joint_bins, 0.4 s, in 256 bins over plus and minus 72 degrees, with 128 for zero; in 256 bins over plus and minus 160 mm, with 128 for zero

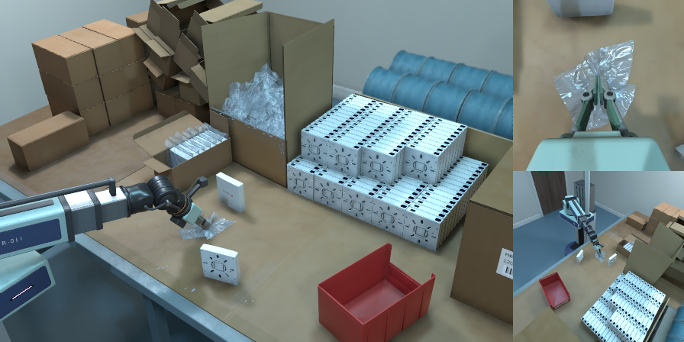R joints -70 83 51 51 12 -51 158, 251 650 19, 3 56 -83, 100 -5 0, 2. Torso joints 589. Camera 1236 -220 1071, -55 62 -56, 77 64 -5

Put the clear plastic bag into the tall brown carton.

128 130 127 127 128 126 129 11 128
